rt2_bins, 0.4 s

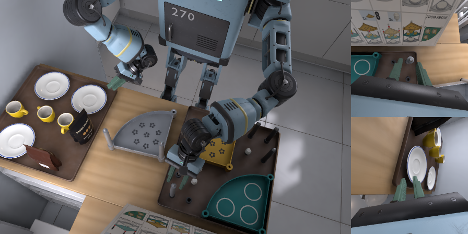R 358 -255 925, 57 -56 -60, 43 -42 80, 18. L 665 155 1020, 50 -6 -87, -15 -99 -2, 36. Base. Camera 912 201 1931, -46 -13 -88, -37 93 5

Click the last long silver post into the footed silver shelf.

0 128 128 128 128 128 128 213 141 126 106 128 129 128 172 128 128 128
